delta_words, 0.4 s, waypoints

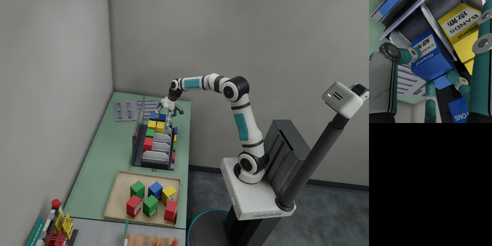R 6 1070 1286, -28 96 1, -96 -28 4, 57, tips 0 -37 147, 102 -33 139, 22 29 147, -21 29 147, -105 -34 136. Base. Camera 1228, 9 65 75, 99 -13 0

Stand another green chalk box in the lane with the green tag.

R left 9 up 2 away 1 tipleft 2 close 1t500500500i510497492m500500500r500500500l493498495 B500500500
